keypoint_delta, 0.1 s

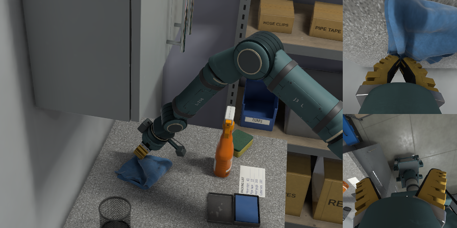R 714 810 1202, 0 100 0, 95 0 -31, 87. L -38 1017 1209, -45 86 26, -50 0 -87, 1. Camera 1058, 3 59 81, 100 -5 0

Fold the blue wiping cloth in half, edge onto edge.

R500500500 L501503499498501497502501505
